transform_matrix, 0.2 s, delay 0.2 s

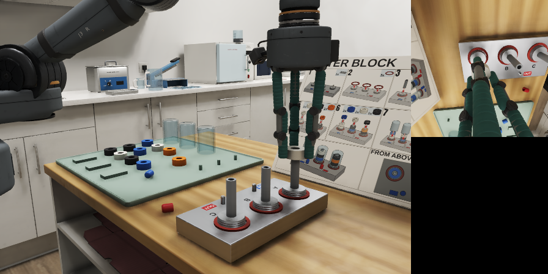R 533 -355 114, 1 -1 -100, -76 -64 0, 33. Base. Camera 40 -687 267, 64 74 -22, 75 -66 -2
matrix: 0.644 -0.765 0.005 0.533 -0.765 -0.644 -0.007 -0.355 0.009 0.000 -1.000 0.114; gripper: 0.033
base: 0.000 0.000 0.000

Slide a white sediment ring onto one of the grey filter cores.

matrix: 0.644 -0.765 0.005 0.533 -0.765 -0.644 -0.007 -0.354 0.008 0.000 -1.000 0.116; gripper: 0.029
